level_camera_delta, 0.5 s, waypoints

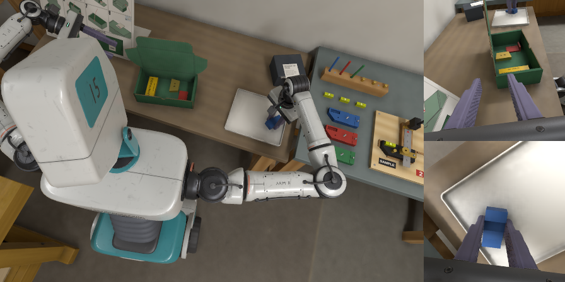R 292 910 441, 0 100 0, -53 0 85, 34. L -340 782 668, 86 50 -11, -13 0 -99, 46. Base. Camera 929, 4 93 36, 100 -5 0

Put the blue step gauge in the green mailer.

R474412510501491500495 L500500500 B500500500
